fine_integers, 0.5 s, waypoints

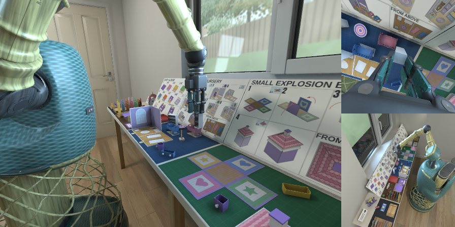R 668 1 146, 0 1 -100, 55 -84 -1, 27. Camera 567 -686 304, -2 97 -24, 100 1 -5
66829,98,14563,-30034,-8976,-43,2735

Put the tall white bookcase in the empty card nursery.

50444,9399,22713,-29920,-8144,155,2271
